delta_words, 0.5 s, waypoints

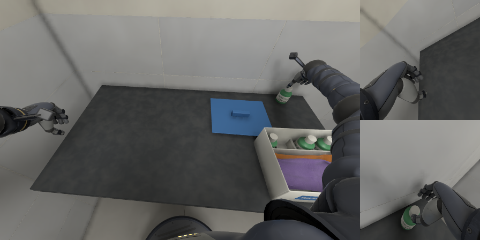R 611 477 662, 0 94 35, 83 -19 52, 54, tips 15 12 124, 22 81 126, 4 82 126, -12 82 121, -27 84 109. L -400 395 304, -3 99 13, 21 13 -97, 28, tips 15 -25 124, 21 -68 125, 4 -68 126, -12 -69 122, -28 -71 109. Base. Head -15 50. Camera 607, 0 77 64, 100 0 0

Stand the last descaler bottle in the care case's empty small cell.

R left 1 down 21 near 1 cw 1 close 1t500502500i499500500m500499500r500498500l500498500 L right 0 tipaway 0 open 1t500501501i500500500r500500500l500500500 B500500500
